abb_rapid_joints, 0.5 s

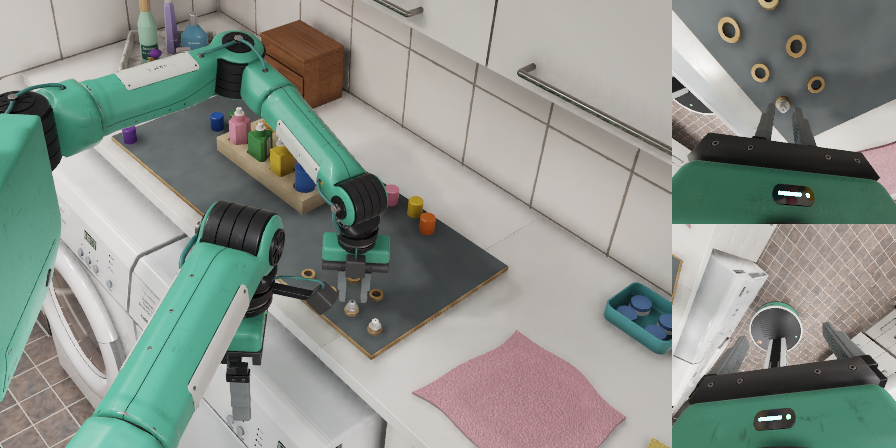R joints 113 45 -89 117 -68 97 -106, 471 -173 306, 0 0 -100, 0 -100 0, 110. L joints 90 44 -102 98 -92 78 -37, 604 233 55, 0 0 -100, 100 -1 0, 26. Torso joints 686. Base. Camera 572 -866 1101, 0 78 -63, 100 3 3
T_ROB_R: MoveAbsJ [112.5,45.0,-89.2,117.0,-68.2,97.4,-106.4], vmax, fine, tool0;
T_ROB_R: g_MoveTo 110.0;
T_ROB_L: MoveAbsJ [89.8,44.1,-101.7,98.0,-92.0,78.4,-36.5], vmax, fine, tool0;
T_ROB_L: g_MoveTo 26.1;
Set_torso [686.4];
Set_base [0.0,0.0,0.0];

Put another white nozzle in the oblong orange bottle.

T_ROB_R: MoveAbsJ [112.7,45.0,-89.1,116.9,-68.0,97.6,-106.4], vmax, fine, tool0;
T_ROB_L: MoveAbsJ [89.2,43.7,-103.0,97.7,-92.6,76.7,-36.3], vmax, fine, tool0;
Set_torso [684.3];
